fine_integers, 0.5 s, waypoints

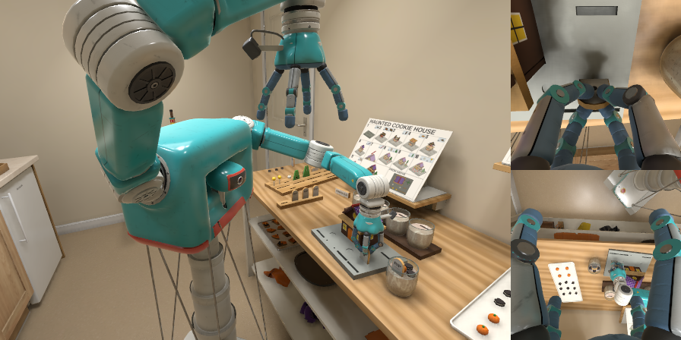R 372 -194 531, 0 0 -100, 0 100 0, 126, tips 0 -73 123, 72 0 123, 0 72 123, -72 0 123. L 523 117 62, 0 -3 -100, 99 -14 1, 10, tips 0 11 123, 12 0 123, 0 -12 123, -11 0 124. Base. Camera 469 -662 598, -35 88 -33, 93 35 -5
37206,-19399,53112,7,-31416,11,12610,0,-7256,12322,7238,0,12328,0,7239,12328,-7238,0,12328,52293,11659,6168,23489,20471,-276,990,0,1119,12309,1181,0,12262,0,-1211,12281,-1125,0,12354,0,0,0

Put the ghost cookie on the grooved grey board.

37200,-19392,53115,7,-31409,12,12610,0,-7253,12323,7235,0,12329,0,7235,12329,-7235,0,12329,52312,11665,6194,23483,20469,-272,1745,0,1555,12318,1603,0,12289,0,-1644,12280,-1569,0,12349,-2,2,0
